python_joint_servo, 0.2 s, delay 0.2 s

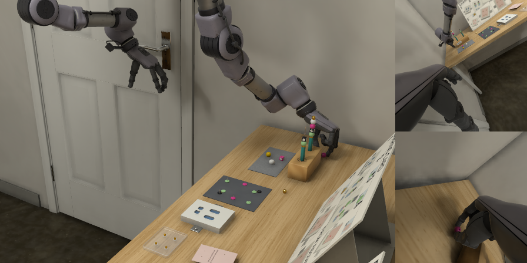R joints 13 4 38 -53 -47 85, 441 -410 16, -15 -19 -97, 60 -80 6, 2, tips 14 33 124, 21 57 125, 5 44 71, -11 40 63, -27 38 57. L joints -43 -6 126 31 -68 -73, 160 155 136, 0 0 -100, -50 86 0, 96, tips 15 12 123, 26 -105 124, 5 -106 125, -16 -106 122, -40 -102 103. Torso joints 687. Base. Camera -699 -1166 699, 58 70 -42, 77 -64 1
right.servo_j([0.223, 0.065, 0.659, -0.920, -0.814, 1.485])
right.gripper.move(0.002)
right.move_thumb(0.014, 0.033, 0.124)
right.move_index(0.021, 0.057, 0.125)
right.move_middle(0.005, 0.044, 0.071)
right.move_ring(-0.011, 0.040, 0.063)
right.move_little(-0.027, 0.038, 0.057)
left.servo_j([-0.756, -0.102, 2.191, 0.547, -1.183, -1.268])
left.gripper.move(0.096)
left.move_thumb(0.015, 0.012, 0.123)
left.move_index(0.026, -0.105, 0.124)
left.move_middle(0.005, -0.106, 0.125)
left.move_ring(-0.016, -0.106, 0.122)
left.move_little(-0.040, -0.102, 0.103)
torso.move(0.687)
base.move(0.000, 0.000, 0.000)

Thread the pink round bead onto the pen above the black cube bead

right.servo_j([0.175, 0.063, 0.806, -0.851, -0.881, 1.383])
right.gripper.move(0.000)
right.move_thumb(0.015, 0.042, 0.122)
right.move_index(0.020, 0.049, 0.123)
right.move_middle(0.005, 0.044, 0.066)
right.move_ring(-0.011, 0.041, 0.059)
right.move_little(-0.027, 0.038, 0.054)
left.servo_j([-0.756, -0.103, 2.191, 0.547, -1.184, -1.269])
